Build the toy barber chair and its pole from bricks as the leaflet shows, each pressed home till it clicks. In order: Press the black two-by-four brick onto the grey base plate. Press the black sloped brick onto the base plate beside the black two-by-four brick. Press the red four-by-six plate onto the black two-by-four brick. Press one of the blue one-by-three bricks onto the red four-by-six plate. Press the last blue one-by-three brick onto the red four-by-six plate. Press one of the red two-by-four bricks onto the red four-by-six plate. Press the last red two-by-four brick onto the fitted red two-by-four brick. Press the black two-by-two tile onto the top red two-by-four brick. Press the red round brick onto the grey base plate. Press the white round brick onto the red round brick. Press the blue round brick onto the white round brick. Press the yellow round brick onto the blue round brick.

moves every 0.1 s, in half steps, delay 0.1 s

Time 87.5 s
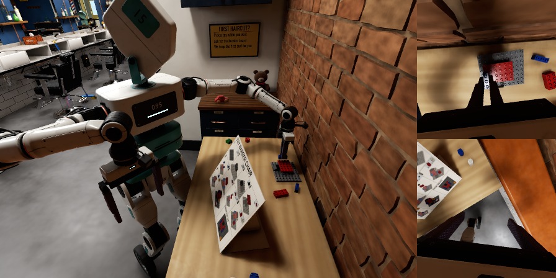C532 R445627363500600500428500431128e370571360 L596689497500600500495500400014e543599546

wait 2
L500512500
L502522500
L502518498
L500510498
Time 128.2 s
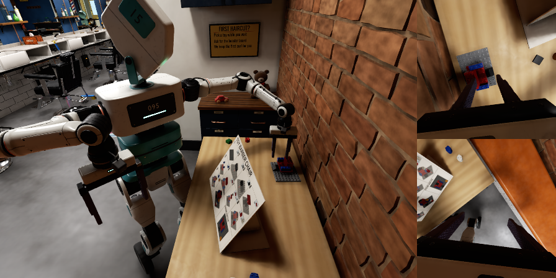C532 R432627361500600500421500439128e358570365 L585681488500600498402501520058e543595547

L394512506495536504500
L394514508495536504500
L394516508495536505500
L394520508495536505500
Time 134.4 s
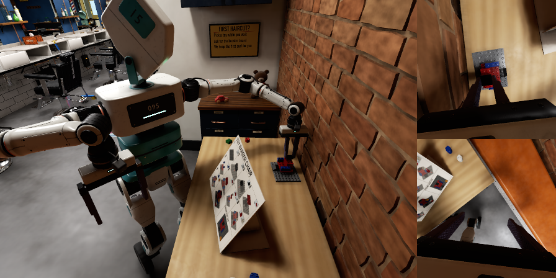C532 R432627361500600500421500439128e358571365 L601682487499600490400500505031e546596541

L498510501500498500500
L501504502
hold
L504504499
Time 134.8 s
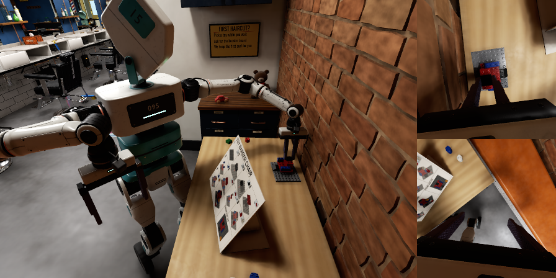C532 R432627361500600500421500439128e358571365 L601684487499599490400500504031e546597541

L503502495
L498502499
L492502502
L497508503
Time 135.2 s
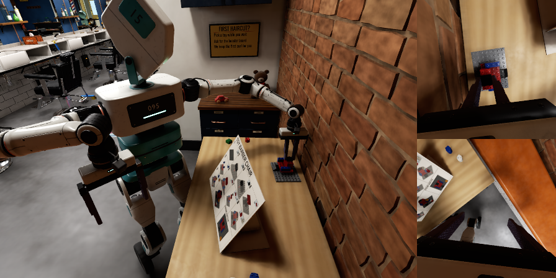C532 R432627361500600500421500439128e358571365 L601685487499600490400500504031e546597540

L502514501
L504518501
L504520501
hold
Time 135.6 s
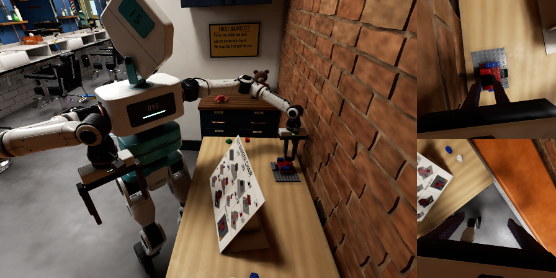C532 R432627361500600500421500439128e358571365 L601685487499599490400500504031e546597540

hold
hold
L502510499
L500502500499500498513
hold
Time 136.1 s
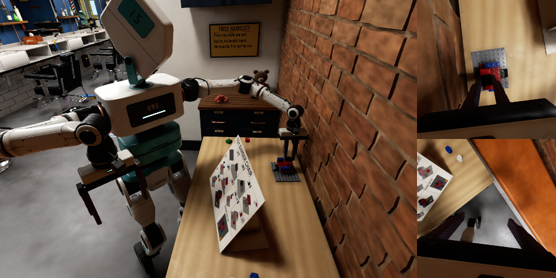C532 R432627361500600500421500439128e358571365 L601685487499600490400499504031e546597540

hold
hold
hold
hold
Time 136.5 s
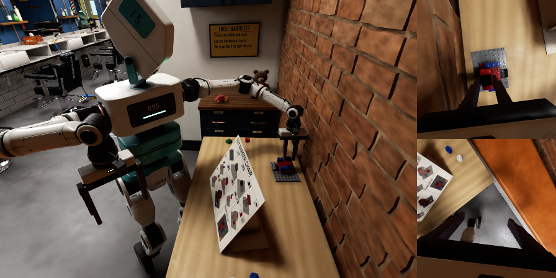C532 R432627361500600500421500439128e358571365 L601686487499600490400500504044e546597541

L500498500
hold
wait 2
L498484507
L491472519500500500514
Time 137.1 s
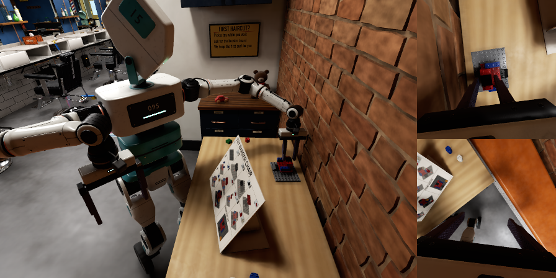C532 R432627361500600500421500439128e358571365 L601685487500599490400500504044e546597541

L478472541
L466482563502496501500
L458494580502492501500
L453502586502492501500
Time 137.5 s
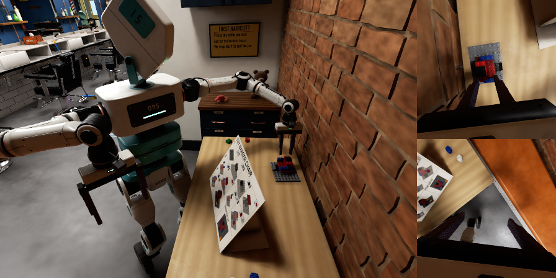C532 R432627361500600500421500439128e358571365 L596680496500600491400500503044e542594550

L450508589504492501500
L452510588504490501500
L454512587504490501500e450480553
L452514588502490501500e447484550
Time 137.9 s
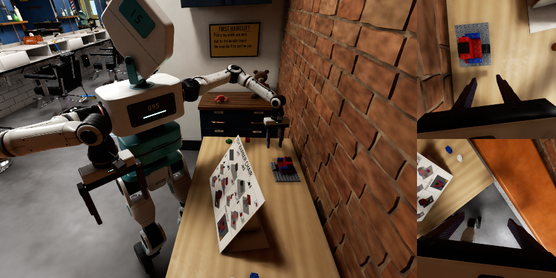C532 R432627361500600500421500439128e358571365 L586681515501600493400500496058e531588564

L452514588502490501500
L452514588504492501500
L451514586504492501500
L452512588504490501500
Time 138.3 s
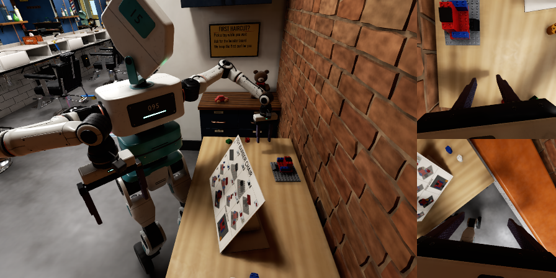C532 R432627361500600500421500439128e358570365 L574685537501600496401500488058e516582576

L454512587504490501500
L453516586503490503500e451486524
L456522581502492501500e454494521
L463528570502494501500
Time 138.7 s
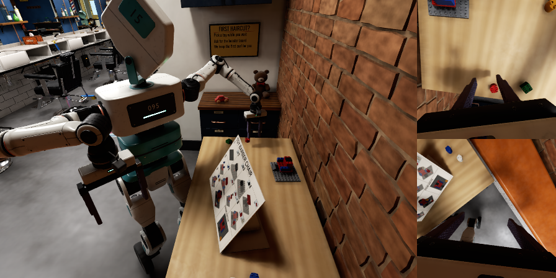C532 R432627361500600500421500439128e358570365 L564687553500600499402500482058e507578581

L474532549
L488532524
L496524509502500499500
L499514502
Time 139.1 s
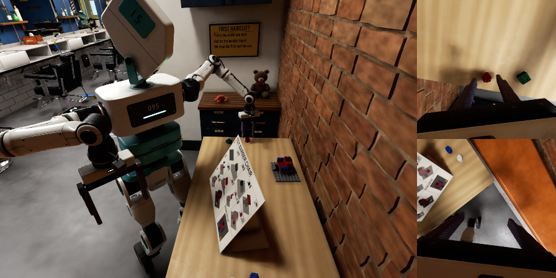C532 R432627361500600500421500439128e358571365 L558695564500600500402500479058e504579582

hold
L500502500
hold
hold
hold
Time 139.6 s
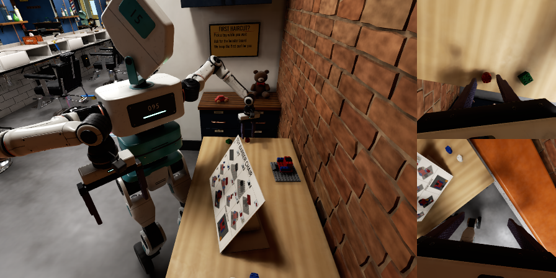C532 R432627361500600500421500439128e358571365 L558696565500600500402500479058e504579582

L499512498
L499524498
L502526499
L500520500
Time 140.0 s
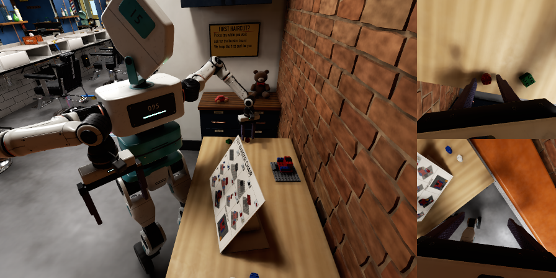C532 R432627361500600500421500439128e358571365 L558699564500600500402500479058e506580582

L498512501
L500504500
hold
hold
L500500500500500500460
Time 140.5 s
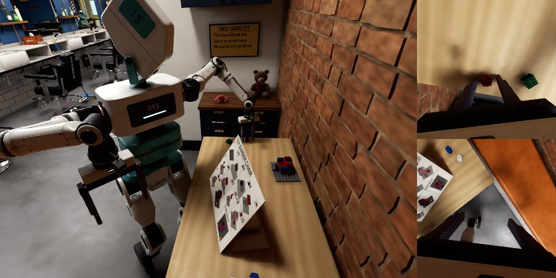C532 R432627361500600500421500439128e358571365 L558702564500600500402500479058e507581581

L500500500500500500460
L500500500500500500460
hold
L500500500500500500460
L500500500500500500468
hold
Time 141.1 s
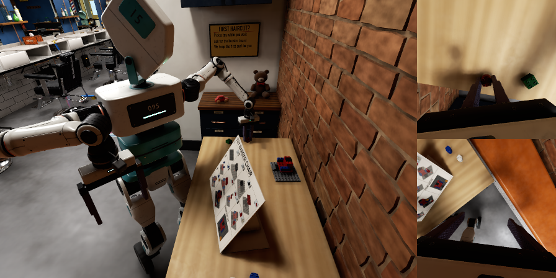C532 R432627361500600500421500439128e358571365 L558702564500600500402500479030e507581581

hold
L500482494
L503464481
L508460452500502500500
L512466424500504500500e513500494
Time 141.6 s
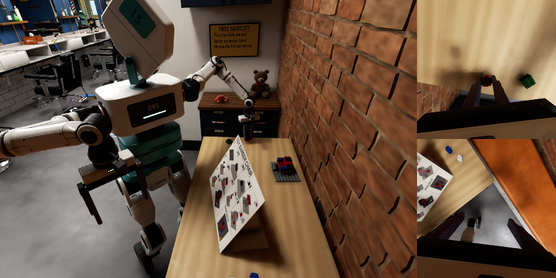C532 R432627361500600500421500439128e358571365 L558698562500600500402500479030e506579581

L516476408501506502500
L520484399498508501500
L521488395498510501500
L521490397500510500500
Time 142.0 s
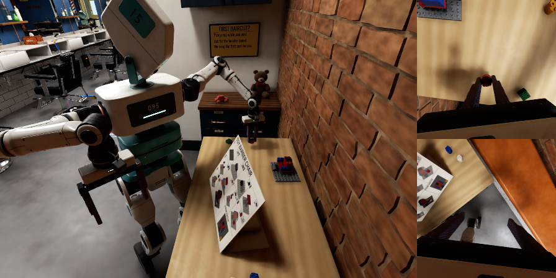C532 R432627361500600500421500439128e358570365 L562692543500600500401500483030e512580578

L521492397500508500500
L521492395500508500500
L519494395500510500500
L517494398498510499500
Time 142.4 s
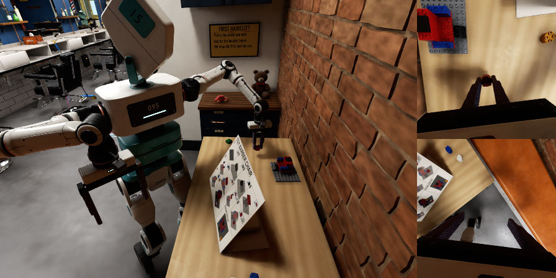C532 R432627361500600500421500439128e358570365 L567690520500600500400500490030e525585570

L517494396498508499500
L517494396500508500500
L517494396500508500500
L519496395499508498500
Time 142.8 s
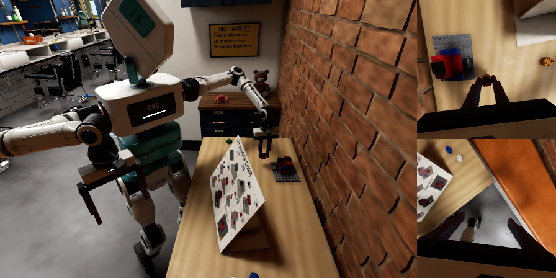C532 R432627361500600500421500439128e358570365 L571688498500600500400500497030e537591558

L524498398499510498500
L530502405500510500500e539520415
L542508426
L548516449499504498500
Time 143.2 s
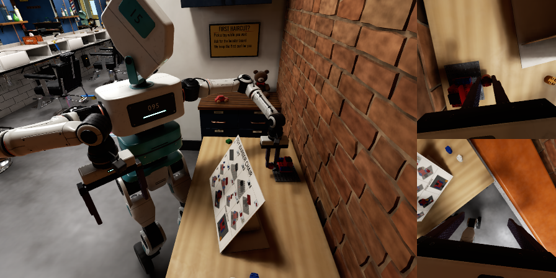C532 R432627361500600500421500439128e358570365 L576688476499600500400499504030e546597540

L536528473
L522534488
L509528495
L502514499
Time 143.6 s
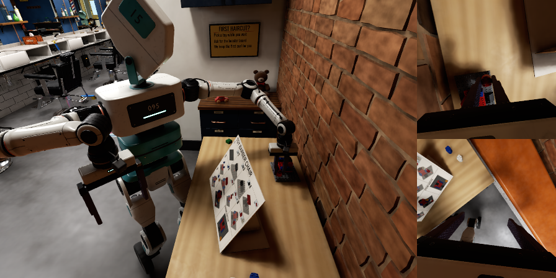C532 R432627361500600500421500439128e358571365 L584694468500600500400500506030e549601530

L498506501
hold
hold
hold
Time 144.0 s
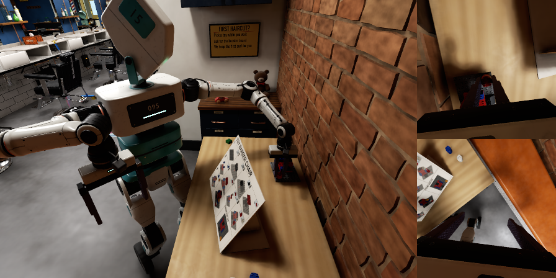C532 R432627361500600500421500439128e358571365 L584696468500600500400500506030e549601529

hold
L501512502
L498522501
L498518499
L498510501
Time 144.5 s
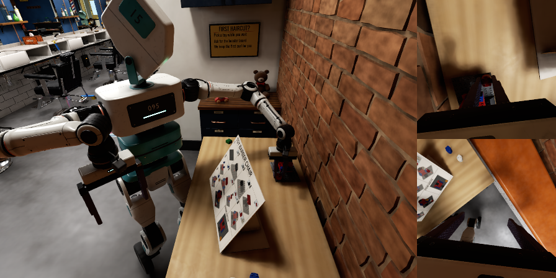C532 R432627361500600500421500439128e358571365 L584699468500600500400500506030e549602528

L499504504
L501502504
L504502499
L503500495
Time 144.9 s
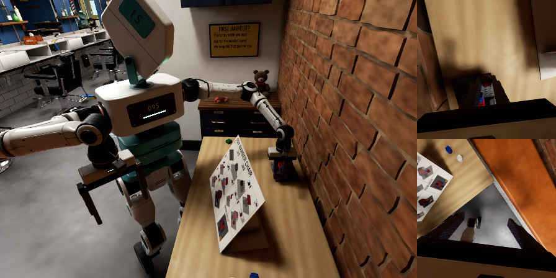C532 R432627361500600500421500439128e358571365 L584699468500600500400500506030e549603529

L497500497
L492502502
L497508503
L502514501
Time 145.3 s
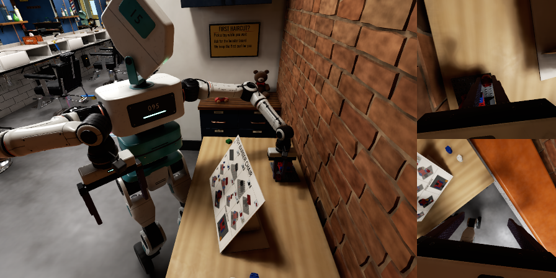C532 R432627361500600500421500439128e358571365 L583699468501600500400501506030e549603528

L504518501
L504520501
hold
hold
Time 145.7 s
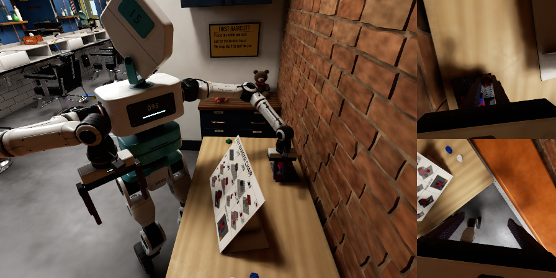C532 R432627361500600500421500439128e358571365 L583700468500600500400500506030e549603528

hold
L501510502
L500502500500502500514
L500500500
L500500500500500500500
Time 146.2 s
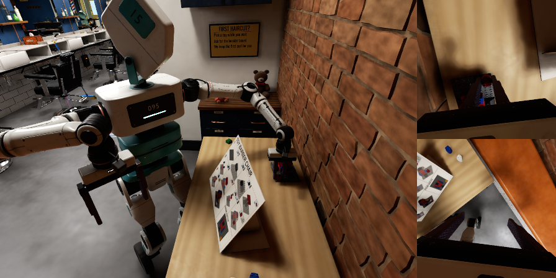C532 R432627361500600500421500439128e358571365 L583700468500600500400500506030e549603528

hold
hold
hold
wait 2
L500482500
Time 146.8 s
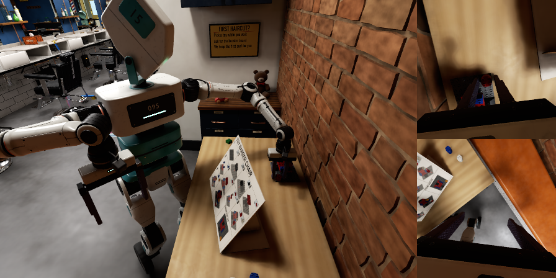C532 R432627361500600500421500439128e358571365 L583700468500600500400500506044e549603528

L500462500
L496440501
L489426505
L485414506
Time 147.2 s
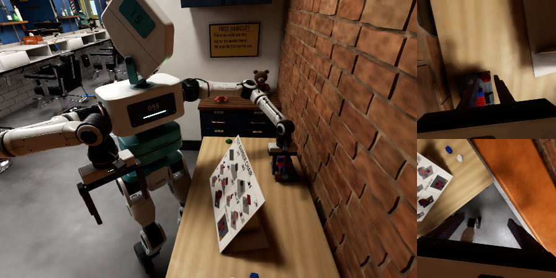C532 R432627361500600500421500439128e358571365 L583690468500600500400500506044e549601531

L484408509
L482406509
L480408510
L478412510e495476520
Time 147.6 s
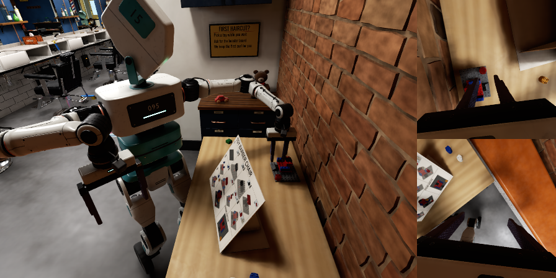C532 R432627361500600500421500439128e358571365 L579670470501600500400501506044e547595537

L480418510e496478516
L485434506e498486507
L490454503e499492502
L494478502
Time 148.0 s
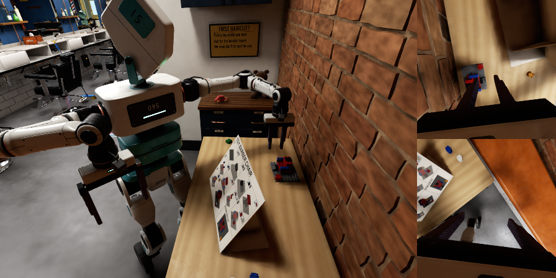C532 R432627361500600500421500439128e358571365 L575653472500600500400500506044e546591541

L498494501
hold
hold
B500500502
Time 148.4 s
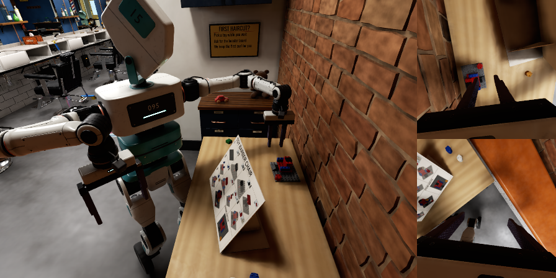C532 R432627361500600500421500439128e358570365 L575652472500600500400500506044e546590541

B500500508
B500500516
B500500524
L500500502 B500500533
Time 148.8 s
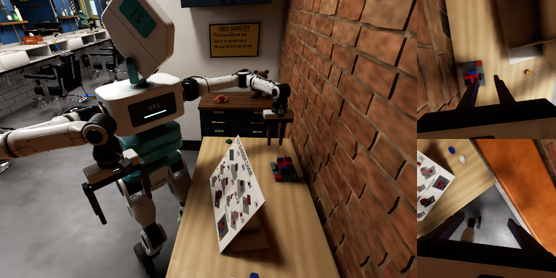C532 R436627362500600500423500436128e361570364 L575652477500600500400500503044e545590544

R502500500 B500500541
L500500502 B500500548
R502500502 B500500554
B500500560
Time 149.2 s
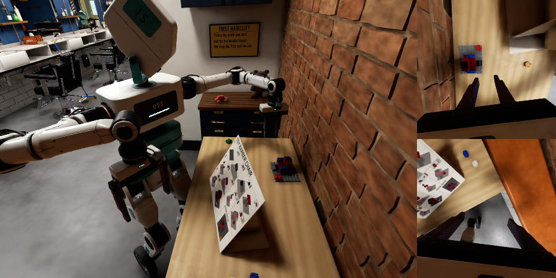C532 R453627365500600500432500427128e376570358 L575652498500600500401500490044e537590559

B500500566
L498500502 B500500570
B500500574
B500500577
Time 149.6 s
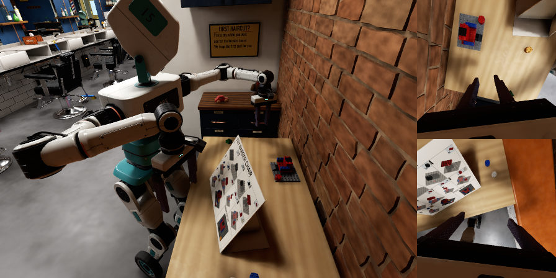C532 R479627376500600500451500413128e410570351 L567652534500600500406500467044e514590587

B500500580
B500500581
B500500582
B500500581
